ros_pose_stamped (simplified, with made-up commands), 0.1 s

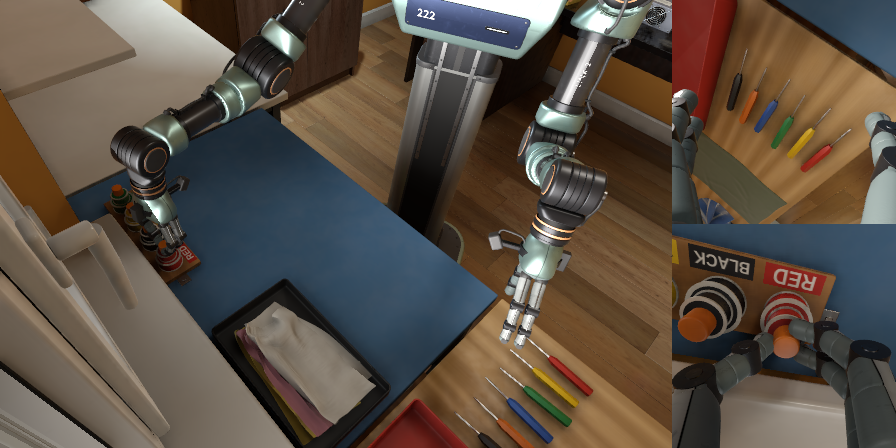R 598 -439 77, 8 -3 -100, 19 98 -1, 11, tips 0 -15 145, 12 12 146, -12 14 146. L 534 235 165, 40 0 -92, -92 0 -40, 126, tips 0 75 145, 12 -74 147, -12 -74 147. Base. Camera 1006 56 837, -61 -19 -77, -36 93 5
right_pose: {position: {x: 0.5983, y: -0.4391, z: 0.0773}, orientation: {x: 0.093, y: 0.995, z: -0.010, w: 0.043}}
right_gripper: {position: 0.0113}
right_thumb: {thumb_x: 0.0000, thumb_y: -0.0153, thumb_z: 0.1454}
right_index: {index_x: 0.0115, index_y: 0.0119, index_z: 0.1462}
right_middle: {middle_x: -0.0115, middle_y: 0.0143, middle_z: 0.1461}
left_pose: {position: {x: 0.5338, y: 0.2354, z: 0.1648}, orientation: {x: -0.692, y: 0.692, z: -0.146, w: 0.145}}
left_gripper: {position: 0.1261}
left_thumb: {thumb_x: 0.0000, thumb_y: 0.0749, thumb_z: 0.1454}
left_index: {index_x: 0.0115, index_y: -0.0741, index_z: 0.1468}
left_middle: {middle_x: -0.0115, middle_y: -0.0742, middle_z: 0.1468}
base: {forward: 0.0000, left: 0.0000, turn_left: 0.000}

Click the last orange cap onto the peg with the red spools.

right_pose: {position: {x: 0.5979, y: -0.4390, z: 0.0736}, orientation: {x: 0.093, y: 0.995, z: -0.010, w: 0.043}}
right_gripper: {position: 0.0000}
right_thumb: {thumb_x: 0.0000, thumb_y: 0.0005, thumb_z: 0.1389}
right_index: {index_x: 0.0115, index_y: 0.0018, index_z: 0.1424}
right_middle: {middle_x: -0.0115, middle_y: 0.0000, middle_z: 0.1403}
left_pose: {position: {x: 0.5339, y: 0.2353, z: 0.1647}, orientation: {x: -0.692, y: 0.692, z: -0.147, w: 0.145}}
left_thumb: {thumb_x: 0.0000, thumb_y: 0.0752, thumb_z: 0.1455}
left_index: {index_x: 0.0115, index_y: -0.0734, index_z: 0.1460}
left_middle: {middle_x: -0.0115, middle_y: -0.0737, middle_z: 0.1467}
base: {forward: 0.0000, left: 0.0001, turn_left: 0.000}
